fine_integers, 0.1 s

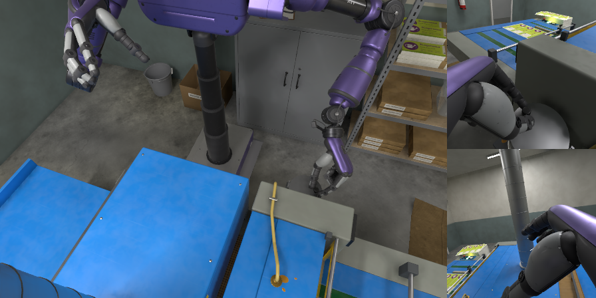R 618 21 1597, 35 75 -57, 92 -14 37, 168, tips 26 -19 216, 37 182 218, 7 183 219, -22 184 213, -49 181 180. L 458 711 950, 55 -32 -77, -49 -87 1, 10, tips 27 -56 217, 28 -104 219, 12 -79 109, -18 -75 98, -39 -73 89. Camera 1149 590 2107, -53 -25 -81, -36 93 -6
61843,2107,159749,-17668,-18280,-12585,16800,2620,-1852,21619,3685,18236,21831,696,18312,21928,-2191,18382,21281,-4906,18075,18002,45794,71141,95015,27052,-7089,9771,969,2732,-5570,21723,2778,-10388,21946,1187,-7930,10937,-1762,-7506,9775,-3885,-7283,8909

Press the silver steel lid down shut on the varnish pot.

61866,2077,159704,-17671,-18285,-12592,16800,2613,-1849,21619,3689,18233,21832,691,18310,21930,-2195,18379,21282,-4909,18072,18004,45798,71178,95400,27106,-7096,9791,2443,2629,-4265,21722,2626,-11842,21886,1187,-7580,11487,-1712,-7156,10226,-3842,-7182,9365
